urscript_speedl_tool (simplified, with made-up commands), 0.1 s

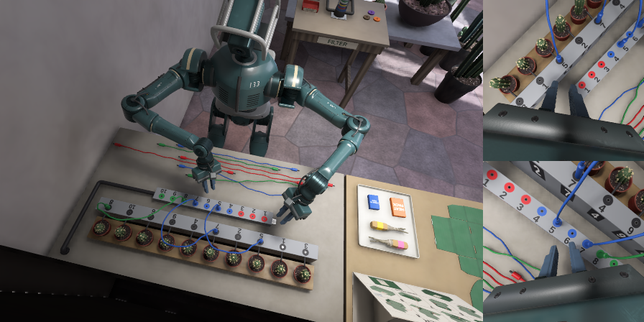R -78 993 426, 9 91 -39, -80 -17 -58, 22. L 207 928 283, -40 86 -31, -35 17 92, 22. Base. Camera 1919, 5 87 49, 100 -6 0

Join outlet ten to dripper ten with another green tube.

right: speedl(in_tool([-0.060, -0.005, -0.041, -0.01, -0.54, -0.38]), a=5)
right: rq_move(204)
left: speedl(in_tool([-0.118, 0.076, -0.068, -0.04, -0.60, 0.40]), a=5)
left: rq_move(203)
set_base([0.000, 0.000, 0.00])
